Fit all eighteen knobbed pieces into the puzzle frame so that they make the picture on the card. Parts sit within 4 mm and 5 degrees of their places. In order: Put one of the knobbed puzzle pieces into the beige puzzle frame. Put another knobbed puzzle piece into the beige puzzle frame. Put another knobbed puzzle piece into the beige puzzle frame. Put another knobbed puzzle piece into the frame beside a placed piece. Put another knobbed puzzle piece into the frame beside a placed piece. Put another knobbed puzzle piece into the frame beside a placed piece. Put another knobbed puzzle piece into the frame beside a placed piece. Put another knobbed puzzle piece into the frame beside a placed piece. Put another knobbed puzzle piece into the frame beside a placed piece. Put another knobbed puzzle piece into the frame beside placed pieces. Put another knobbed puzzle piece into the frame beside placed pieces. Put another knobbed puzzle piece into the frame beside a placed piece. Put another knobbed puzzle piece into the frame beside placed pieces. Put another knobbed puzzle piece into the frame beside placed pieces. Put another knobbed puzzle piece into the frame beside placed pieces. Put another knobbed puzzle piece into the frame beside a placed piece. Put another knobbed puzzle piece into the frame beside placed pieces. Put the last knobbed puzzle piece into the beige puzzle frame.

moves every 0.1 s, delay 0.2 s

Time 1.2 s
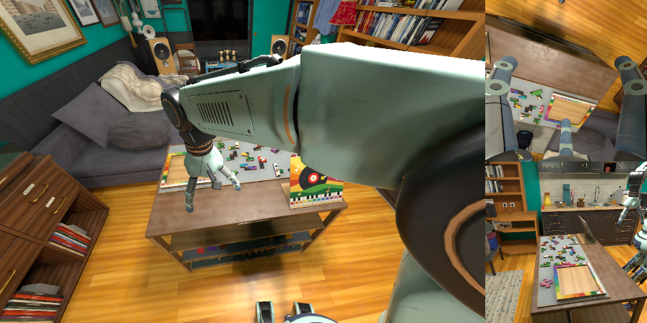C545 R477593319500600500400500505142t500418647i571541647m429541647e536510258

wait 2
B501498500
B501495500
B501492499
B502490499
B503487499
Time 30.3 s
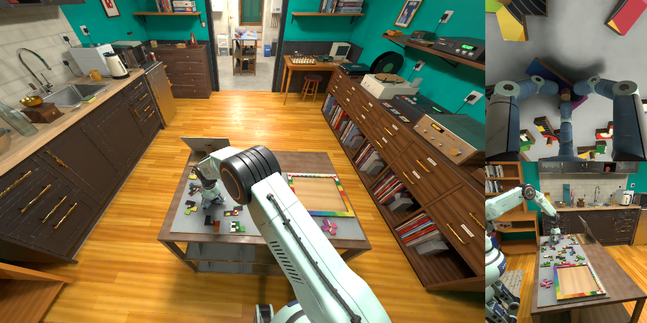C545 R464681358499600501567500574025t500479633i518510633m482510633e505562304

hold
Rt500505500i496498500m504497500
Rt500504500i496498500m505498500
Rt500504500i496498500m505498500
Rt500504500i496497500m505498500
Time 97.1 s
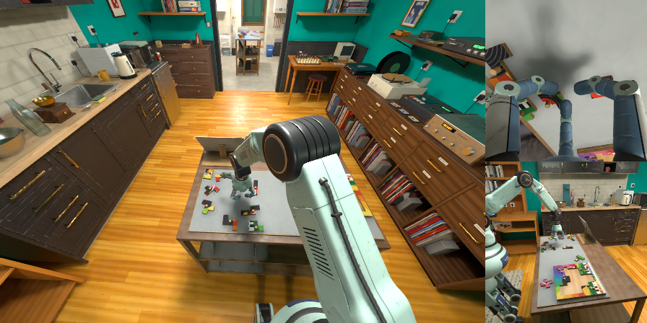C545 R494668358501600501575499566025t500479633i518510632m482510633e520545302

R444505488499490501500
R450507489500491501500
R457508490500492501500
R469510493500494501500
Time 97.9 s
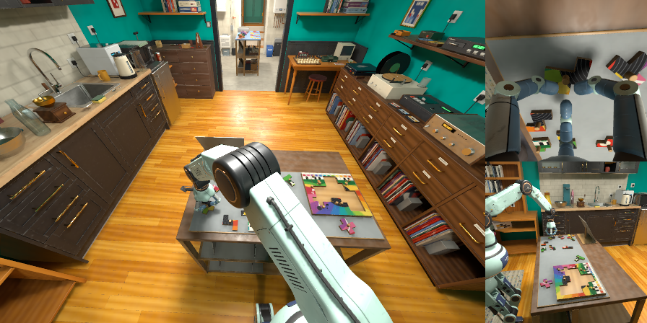C545 R457675350500600500559500581025t500479633i518510632m482510633e502557299

hold
R500508500501500500500t500505500i496498501m504498500
R499515500
R499514500i496498500m504498500
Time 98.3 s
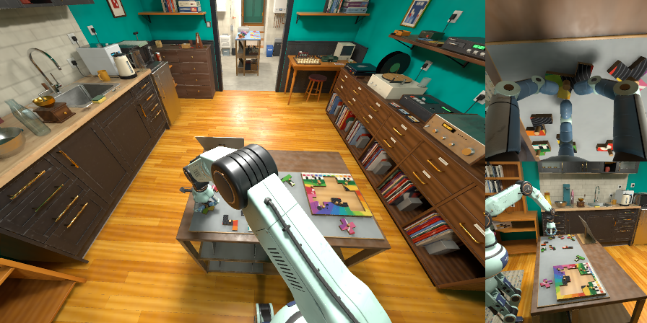C545 R457677350500600500559500581024t500480633i518510632m483510633e501558299

R500509501t500504500i495497500m504497500
Rt500504500i495497500m504497500
R500501500t500504500m504497500
Rt500504500i495497500m505498500
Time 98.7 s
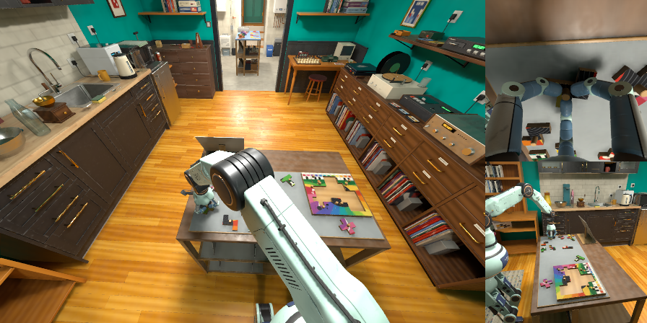C545 R457681350500600501559500581012t500486633i512507633m488507633e501561300

R500498499t500500499i499499499m501500499
R500488500t500504497i493496495m506497495
R503476500t500508493i487493489m512493490
R520469500500499500500t500512492i484491486m515491487
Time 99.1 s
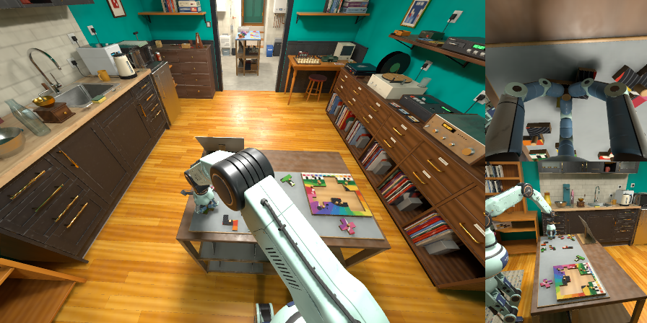C545 R457679350500600501559500581009t500487633i511506633m489506633e501559300

R539469501
R552475501500499500500i485492488
R558482501500498500500t500510493
R561487500499498499500
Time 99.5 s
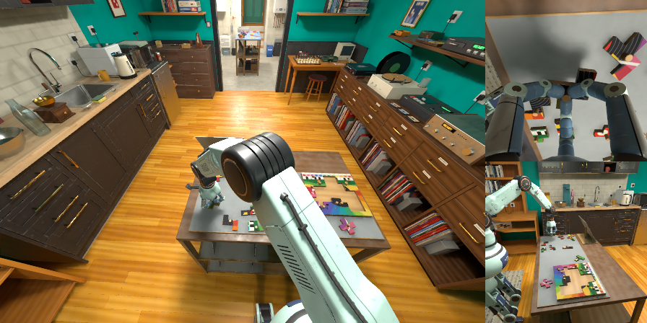C545 R471666350499600501557499582007t500489632i510506632m490506632e511545297

R563489500499498499500
R563492501499498499500
R562493501500498499500
R561494501500498500500
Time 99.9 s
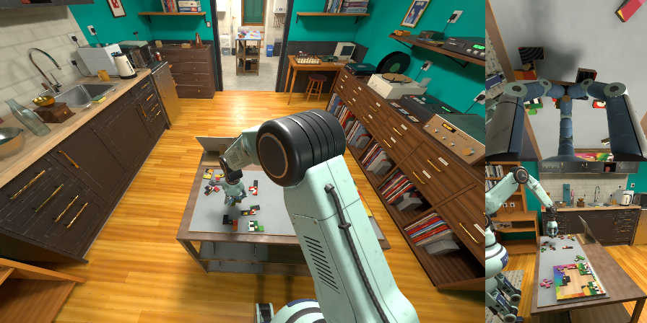C545 R498662350499600501555500584007t500489632i510506632m490506632e526535296

R562495501499498500500
R563496501499498499500
R562497501500498499500
R561498501500498499500
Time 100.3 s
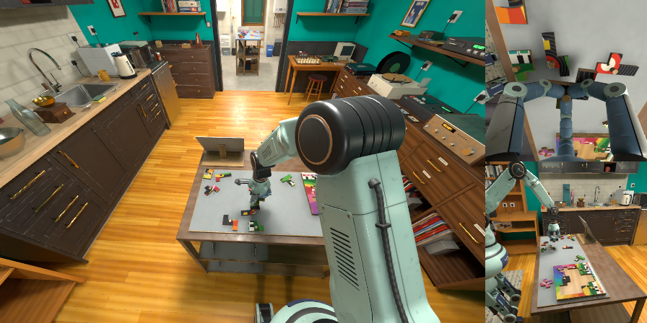C545 R525659350499600500552500585007t500489632i510506632m490506632e540530295

R562499501500498499500
R563499501500498499500
R562499501500498499500
R561500501500498499500
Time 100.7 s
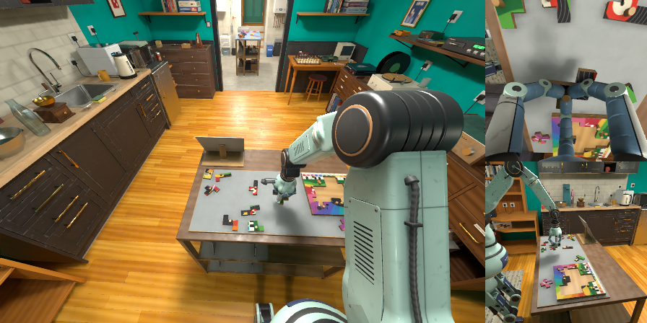C545 R553659350499600501549500587007t500489632i510506632m490506632e553528295

R561501501500498499500
R562502502500498499500
R563502502500498499500
R562503501499498499500
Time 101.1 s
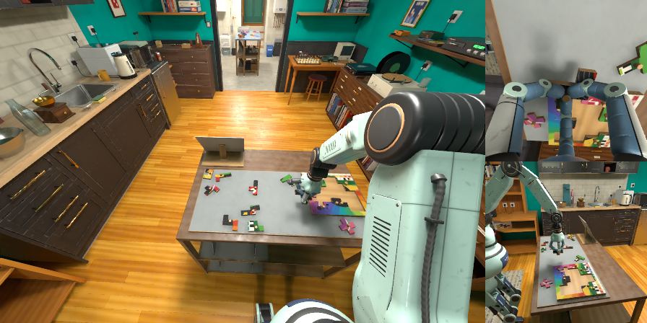C545 R580659350499600501547500589007t500489632i510506632m490506632e567530295

R561504501500498499500
R562506501500498499500
R563507502500498499500
R561508502500498499500
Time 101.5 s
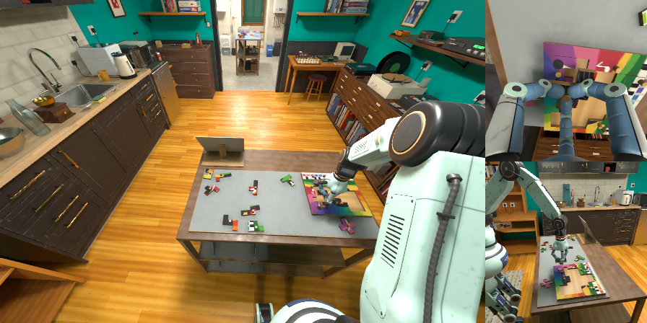C545 R607661350499600500544500590007t500489632i510506632m490506632e580535296

R558511501500498499500
R550515501
R539519501500499499500
R522522501
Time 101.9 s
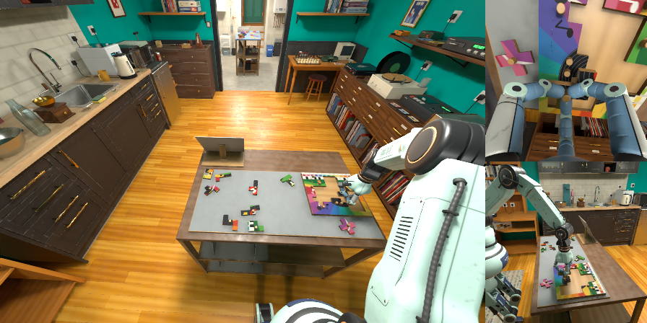C545 R632665350499600500541500591007t500489632i510506632m490506632e594545297

R507522501
R500513501
R499504500
hold
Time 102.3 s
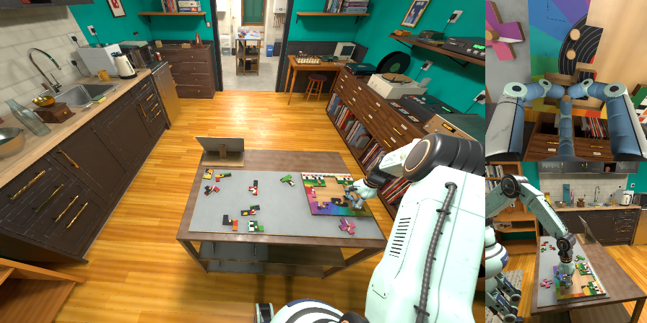C545 R638674350500600500541500591007t500489632i510506632m490506632e599552299

hold
hold
R500501500501500500500
R499503500502500500500
R499505500502500500500
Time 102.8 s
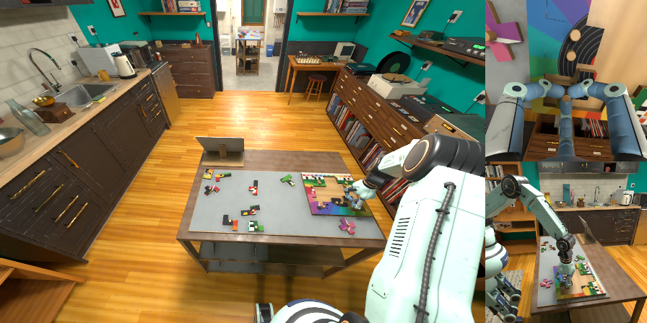C545 R638674350500600500541500591007t500489632i510506632m490506632e598552299

R500506500502500499500
R500506499
R500505500501500500500
R499505500
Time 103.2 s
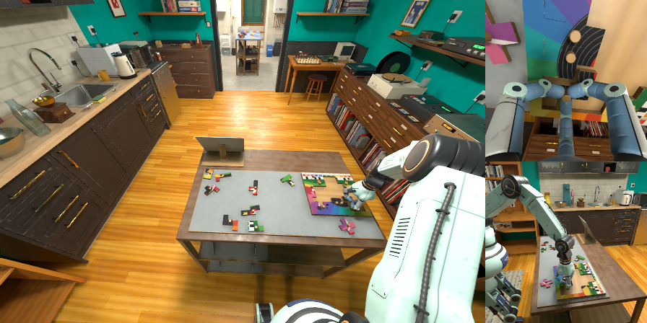C545 R638676350501600503541497591007t500489632i509506632m490506632e599552299

R499505499
R498505499
R499504500
Ri486491488m514491488
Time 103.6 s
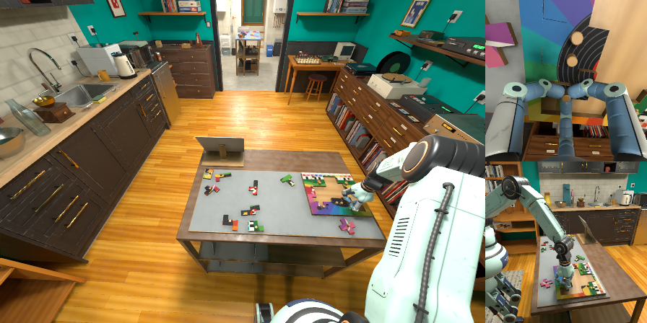C545 R637678350501600503541497591007t500489632i509506632m490506632e599553300

R500501500
hold
R500500500
hold
Rt500506496i492495494m508495494
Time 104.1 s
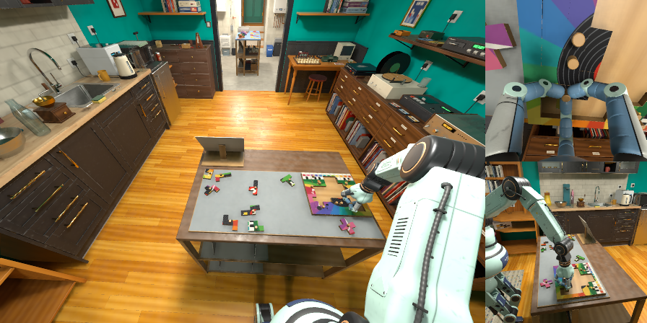C545 R637679350501600503541497591007t500489632i510506632m490506632e599554300

Rt500501500i499499500m501499500
Rt500498500i502501500m498501500
Rt500496500i503502500m497502500
Rt500491500i507504499m493504499
Rt500491501i508504500m493504500
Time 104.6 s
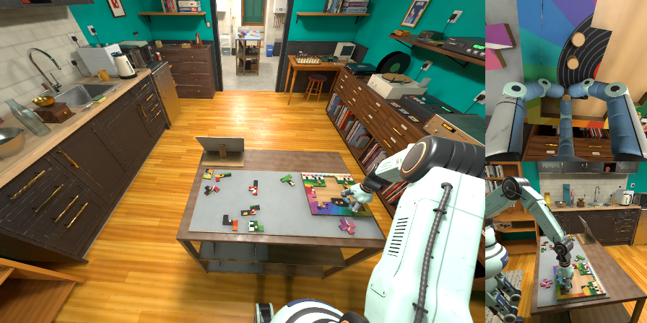C545 R637679350501600503541497591011t500486632i511507633m488507632e599554300

Rt500495500i505503500m495503500
Rm498501501
R500495500
R499483500
